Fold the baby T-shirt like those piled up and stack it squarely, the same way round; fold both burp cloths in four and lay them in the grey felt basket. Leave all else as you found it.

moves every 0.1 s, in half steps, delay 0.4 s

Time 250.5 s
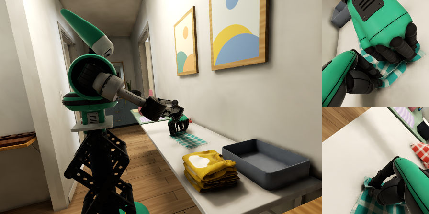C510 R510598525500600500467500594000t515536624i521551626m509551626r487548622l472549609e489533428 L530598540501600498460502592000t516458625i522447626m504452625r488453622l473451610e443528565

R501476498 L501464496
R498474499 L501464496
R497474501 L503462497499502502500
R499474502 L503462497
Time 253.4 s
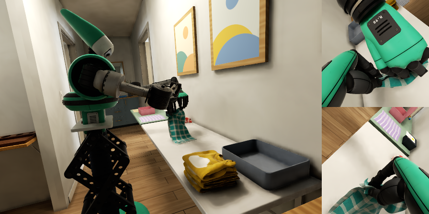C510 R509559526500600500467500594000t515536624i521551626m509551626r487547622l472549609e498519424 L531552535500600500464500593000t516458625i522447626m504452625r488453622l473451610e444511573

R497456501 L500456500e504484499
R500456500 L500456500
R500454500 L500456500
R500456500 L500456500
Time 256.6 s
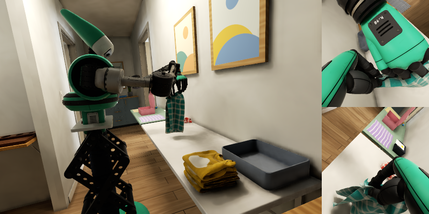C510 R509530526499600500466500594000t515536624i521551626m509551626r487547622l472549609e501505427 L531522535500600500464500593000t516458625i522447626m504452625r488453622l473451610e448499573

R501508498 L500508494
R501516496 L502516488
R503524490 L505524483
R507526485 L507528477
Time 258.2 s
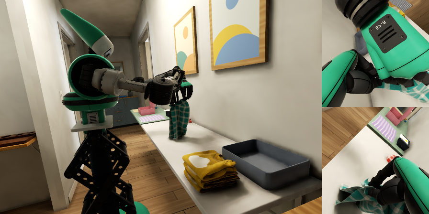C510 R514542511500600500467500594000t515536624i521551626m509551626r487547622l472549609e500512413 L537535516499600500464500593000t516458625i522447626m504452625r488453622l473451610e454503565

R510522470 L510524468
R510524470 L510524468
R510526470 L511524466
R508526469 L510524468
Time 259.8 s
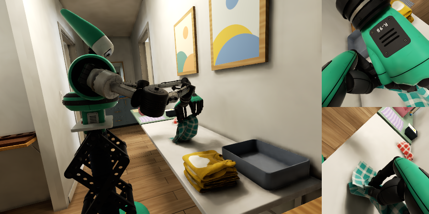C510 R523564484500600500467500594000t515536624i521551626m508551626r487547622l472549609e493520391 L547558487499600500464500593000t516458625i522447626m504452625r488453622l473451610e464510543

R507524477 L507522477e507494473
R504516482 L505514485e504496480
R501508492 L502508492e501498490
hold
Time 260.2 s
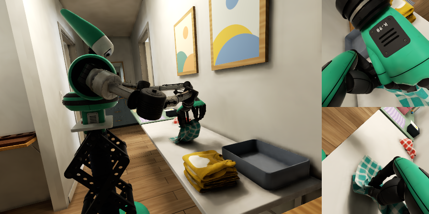C510 R525571478500600500467500594000t515536624i521551626m509551626r487547622l473549609e491521387 L549564481499600500464500593000t516458625i522447626m504452625r488453622l473451610e466511536

L500500500
hold
hold
hold
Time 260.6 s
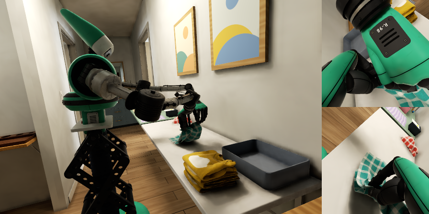C510 R526574475500600500467500594000t515536624i521551626m509551626r487547622l472549609e489522385 L550567478499600500464500593000t516458625i522447626m504452625r488453622l473451610e467510531

R498490508 L498490508
R495480515 L495480517
R490470524 L492470525
R488462530 L490462530e495482542
R488460532 L489458534
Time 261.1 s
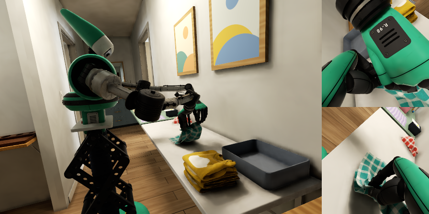C510 R526574475500600500467500594000t515536624i521551626m508551626r487547622l473549609e489522385 L550567478500600500464500593000t516458625i522447626m504452625r488453622l473451610e467510531

R490460532 L489460534
R490462532 L489462534
R490462532 L488462536
R487462534 L488462536
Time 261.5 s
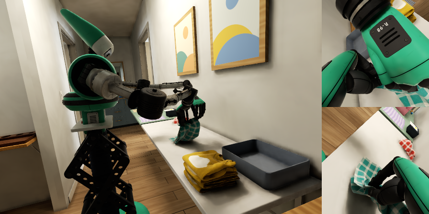C510 R524567480500600500467500594000t515536624i521551626m508551626r487547622l473549609e491521388 L548560484500600500464500593000t516458625i522447626m504452625r488453622l473451610e466508538

R486462536 L488462536
R486464536 L488464538
R489464534e515482526 L488464538
R488464536 L488464538
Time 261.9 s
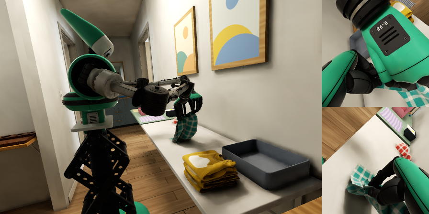C510 R522558487500600500467500594000t515536624i521551626m509551626r487547622l473549609e494519392 L546552491500600500464500593000t516458625i522447626m504452625r488453622l473451610e464506547

R488464536 L488464538
R488464536 L486462537
R486462537 L485462539e487480527
R486462537 L487466540e485480527
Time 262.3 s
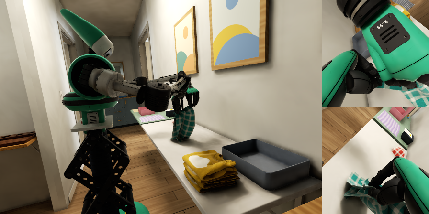C510 R519550495500600500467500594000t515536624i521551626m509551626r487547622l473549609e496516398 L543544500500600500464500593000t516458625i522447626m504452625r488453622l473451610e461503554

R488466538 L487466542
R488468538 L485468541
R488468538 L487468542
R487472540 L487472542
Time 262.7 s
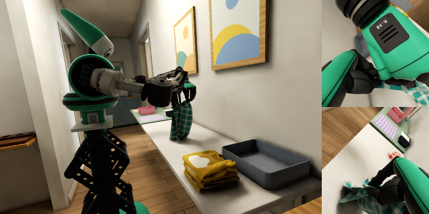C510 R517542503500600500466500594000t515536624i521551626m509551626r487547622l473549609e499513405 L540536508500600500464500593000t516458625i522447626m504452625r488453622l473451610e458500560

R485474539 L486474544
R485478541 L484480543
R487482542 L484482543
R486482544 L485484546
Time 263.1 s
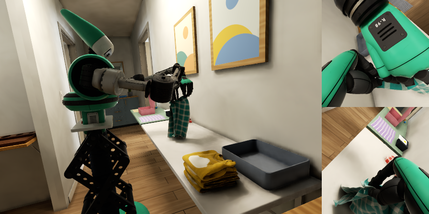C510 R514536512499600500466500594000t515536624i521551626m509551626r487547622l473549609e501510413 L537529517500600500464500593000t516458625i522447626m504452625r488453622l473451610e455497566

R486484544 L485486548
R484486543 L485488548e481490519
R483486545 L483488547
R485486546 L482488549
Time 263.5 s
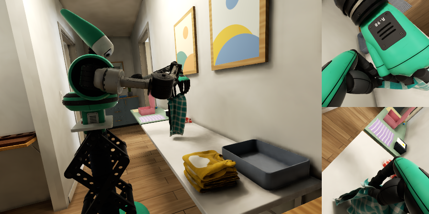C510 R511531521499600499466500594000t515536624i521551626m509551626r487547622l473549609e501507421 L534524527500600500464500593000t516458625i522447626m504452625r488453622l473451610e451496570

R485490548501500498500 L482490549
R483490547e493480542 L484490551
R483492547 L484494550
R488494538 L487496542
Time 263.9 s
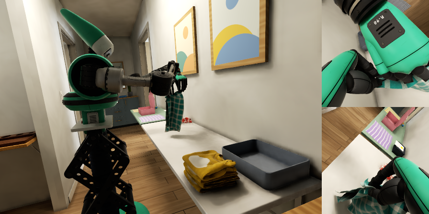C510 R508528531499600500466500594000t515536624i521551626m509551627r487547622l473549609e501504430 L531522537500600500464500593000t516458625i522447626m504452625r488453622l473451610e447495575

R491498527 L491498529
R496498513 L495498515
hold
hold
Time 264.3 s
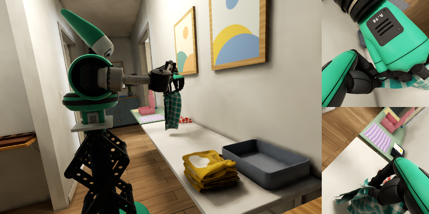C510 R504526541500600499466500594000t515536624i521551626m509551627r487547622l473549609e499501440 L527520548500600500464500593000t516457625i522447626m504452625r488453622l473451610e443495578

L499500497
hold
hold
hold
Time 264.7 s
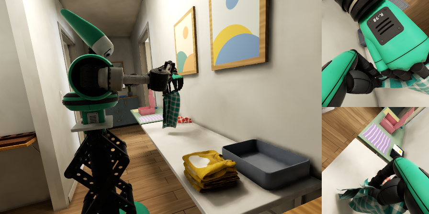C510 R503526544500600500466500594000t515536624i521551626m509551627r487547622l473549609e497500444 L526520551500600500464500593000t516457625i522447626m504452625r488453622l473451610e441495579

hold
hold
hold
hold
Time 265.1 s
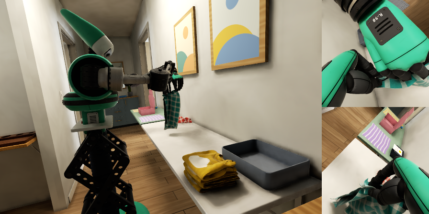C510 R503526544500600500466500594000t515536624i521551626m509551627r487547622l473549609e497500443 L526520551500600500464500593000t516457625i522447626m504452625r488453622l473451610e441495579

hold
hold
hold
hold
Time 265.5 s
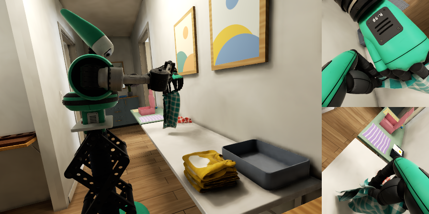C510 R503526544500600500466500594000t515536624i521551626m509551627r487547622l473549609e497500443 L526520551500600500464500593000t516457625i522447626m504452625r488453622l473451610e441495579

hold
hold
hold
hold
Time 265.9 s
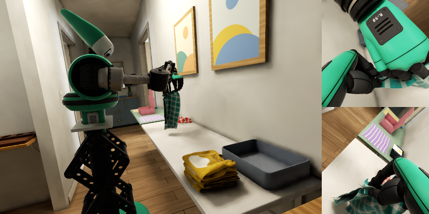C510 R503526544500600500466500594000t515536624i521551626m509551627r487547622l473549609e497500443 L526520551500600500464500593000t516457625i522447626m504452625r488453622l473451610e441495579

hold
hold
hold
hold
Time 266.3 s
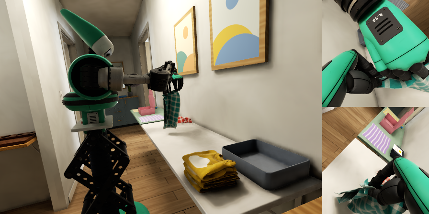C510 R503526544500600500466500594000t515536624i521551626m509551627r487547622l473549609e497500443 L526520551500600500464500593000t516457625i522447626m504452625r488453622l473451610e441495579

hold
hold
hold
hold
